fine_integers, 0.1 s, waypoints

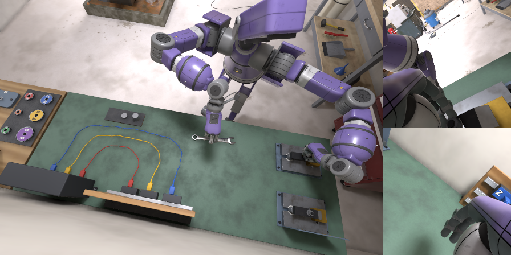R 499 71 151, 0 0 -100, 90 43 0, 48, tips 15 15 124, 24 78 126, 6 78 125, -10 40 66. L 332 506 90, 0 0 -100, 87 50 0, 11, tips 14 -33 124, 23 -60 125, 6 -56 124, -10 -43 56. Base. Camera 814 117 878, -36 -18 -91, -52 85 4
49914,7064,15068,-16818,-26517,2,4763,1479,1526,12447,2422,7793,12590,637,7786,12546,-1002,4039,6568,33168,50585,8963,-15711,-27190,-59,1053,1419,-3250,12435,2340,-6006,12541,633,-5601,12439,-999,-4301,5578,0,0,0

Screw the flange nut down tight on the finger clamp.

49855,7009,15123,-16878,-26468,28,4770,1489,1449,12447,2458,7797,12587,635,7770,12544,-1000,4039,6515,33135,50583,8936,-15671,-27230,-39,1165,1438,-3118,12445,2386,-6114,12543,630,-5595,12531,-996,-4225,5636,25,-38,-4
